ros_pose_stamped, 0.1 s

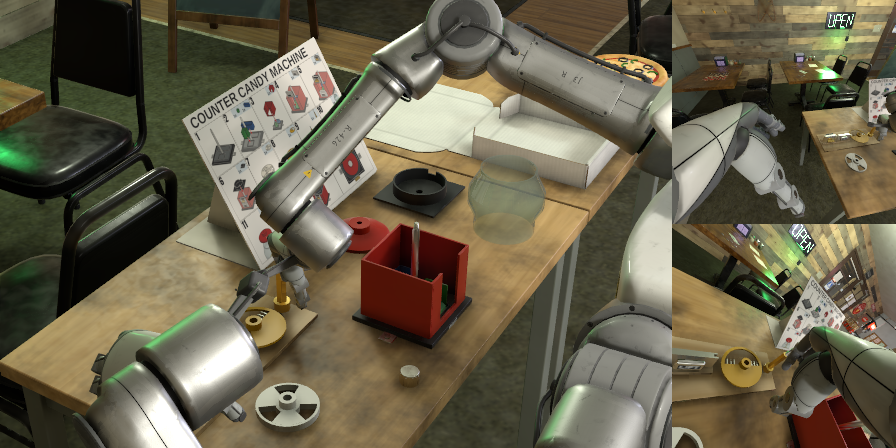R 647 -37 135, 7 -21 -97, 80 -57 18, 28, tips 14 21 134, 16 82 136, 7 47 80, -11 44 71. L 443 450 392, 8 -54 -84, -99 -14 0, 104, tips 9 10 133, 25 -112 135, 6 -113 135, -11 -113 131. Base. Camera -109 1046 1092, 45 -71 -54, -85 -53 0
right_pose: {position: {x: 0.6467, y: -0.0373, z: 0.1352}, orientation: {x: 0.886, y: 0.449, z: -0.019, w: 0.111}}
right_gripper: {position: 0.0276}
right_thumb: {thumb_x: 0.0136, thumb_y: 0.0206, thumb_z: 0.1343}
right_index: {index_x: 0.0163, index_y: 0.0816, index_z: 0.1357}
right_middle: {middle_x: 0.0067, middle_y: 0.0471, middle_z: 0.0805}
right_ring: {ring_x: -0.0110, ring_y: 0.0438, ring_z: 0.0713}
left_pose: {position: {x: 0.4430, y: 0.4496, z: 0.3921}, orientation: {x: 0.723, y: -0.629, z: 0.215, w: 0.186}}
left_gripper: {position: 0.1037}
left_thumb: {thumb_x: 0.0088, thumb_y: 0.0099, thumb_z: 0.1331}
left_index: {index_x: 0.0249, index_y: -0.1124, index_z: 0.1349}
left_middle: {middle_x: 0.0065, middle_y: -0.1126, middle_z: 0.1353}
left_ring: {ring_x: -0.0114, ring_y: -0.1133, ring_z: 0.1313}
base: {forward: 0.0000, left: 0.0000, turn_left: 0.000}

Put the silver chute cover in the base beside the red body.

right_pose: {position: {x: 0.6771, y: 0.0024, z: 0.1231}, orientation: {x: 0.822, y: 0.562, z: -0.032, w: 0.090}}
right_gripper: {position: 0.0174}
right_thumb: {thumb_x: 0.0136, thumb_y: 0.0236, thumb_z: 0.1332}
right_index: {index_x: 0.0168, index_y: 0.0731, index_z: 0.1337}
right_middle: {middle_x: 0.0067, middle_y: 0.0472, middle_z: 0.0795}
right_ring: {ring_x: -0.0110, ring_y: 0.0438, ring_z: 0.0702}
left_pose: {position: {x: 0.4431, y: 0.4495, z: 0.3921}, orientation: {x: 0.723, y: -0.629, z: 0.215, w: 0.186}}
left_middle: {middle_x: 0.0065, middle_y: -0.1125, middle_z: 0.1353}
base: {forward: 0.0000, left: 0.0001, turn_left: 0.000}
